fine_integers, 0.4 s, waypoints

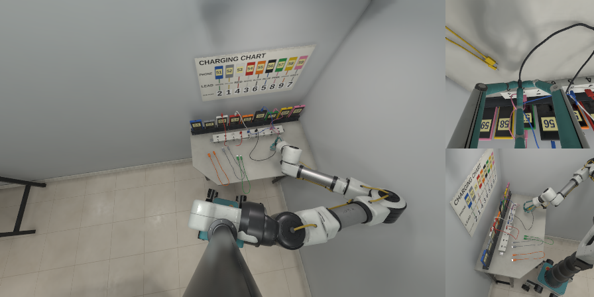R 522 -252 71, 55 7 -83, 29 92 27, 6, tips 0 -10 199, 9 6 199, -7 5 198. Base. Camera 35 1 1078, 35 8 -93, 20 -98 -1
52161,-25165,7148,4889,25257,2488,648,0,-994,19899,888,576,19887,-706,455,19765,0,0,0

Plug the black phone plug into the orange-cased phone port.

58360,-21417,5744,3360,24471,3332,0,0,-639,19808,577,76,19761,-639,374,19727,-2,5,-2
